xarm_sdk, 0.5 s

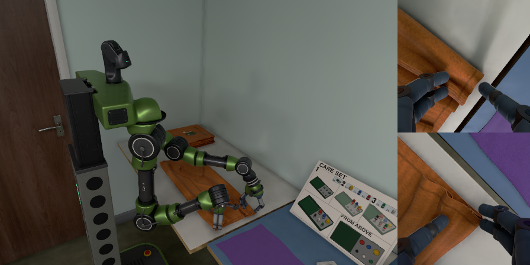R 357 -338 34, 3 3 -100, -66 -75 -5, 41, tips 0 -30 145, 12 28 146, -12 29 147. L 553 -340 37, 0 6 -100, 44 -90 -6, 40, tips 0 29 145, 12 -28 146, -12 -28 147. Base. Camera -210 -1059 919, 48 77 -42, 86 -52 3
right.set_servo_cartesian([356.7, -338.3, 34.1, -177.2, -0.1, -41.2])
right.set_gripper_position(276)
right.move_thumb(0.0, -29.6, 145.2)
right.move_index(11.5, 28.3, 146.4)
right.move_middle(-11.5, 28.5, 146.9)
left.set_servo_cartesian([553.0, -339.7, 36.7, -176.8, -1.5, 25.8])
left.set_gripper_position(270)
left.move_thumb(0.0, 29.0, 145.3)
left.move_index(11.5, -28.3, 146.4)
left.move_middle(-11.5, -28.1, 146.9)
base.move(0.0, 0.0, 0.0)

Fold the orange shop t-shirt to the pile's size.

right.set_servo_cartesian([357.0, -336.2, 16.9, -177.0, -0.2, -40.9])
right.set_gripper_position(279)
right.move_thumb(0.0, -29.9, 145.2)
right.move_index(11.5, 28.0, 146.3)
right.move_middle(-11.5, 28.8, 147.0)
left.set_servo_cartesian([551.4, -339.4, 16.9, -176.9, -1.5, 25.8])
left.set_gripper_position(273)
left.move_thumb(0.0, 29.3, 145.3)
left.move_index(11.5, -28.9, 146.8)
left.move_middle(-11.5, -28.5, 147.0)
base.move(0.0, 0.1, 0.0)
